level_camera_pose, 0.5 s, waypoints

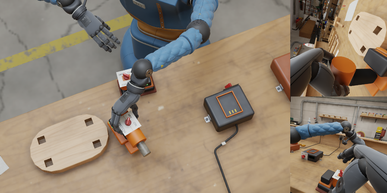R -208 1515 938, 61 79 -11, 33 -37 -87, 96, tips 17 -11 123, 29 103 124, 6 104 125, -18 104 121. L -141 1550 584, 18 84 -52, 88 10 47, 51, tips 20 -16 124, 27 -84 126, 6 -83 124, -16 -86 121. Camera 1733, -5 91 41, 100 5 0
R448879484561579489533463413096t500500500i500500500m500500500r500500500 L465887396518584448588510547051t500500500i500500500m500500500r500500500

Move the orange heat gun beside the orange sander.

R448879485t500501500m500499500 L465886397518584448588510547036t497465489i500508499m500522495r501507500
